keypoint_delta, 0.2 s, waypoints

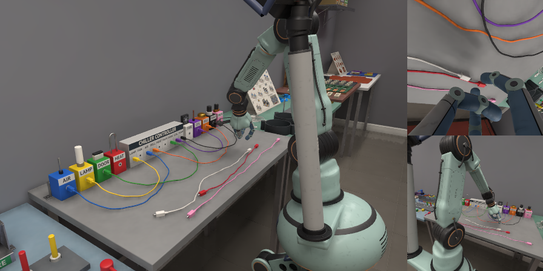R 176 468 1254, 17 90 39, 38 -43 82, 29, tips 0 29 102, 16 9 146, -17 10 146. Base. Camera 1354, 0 34 94, 100 -1 0

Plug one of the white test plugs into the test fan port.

R514504499508498500512502489t500500500i500500500m501500500 B500500500
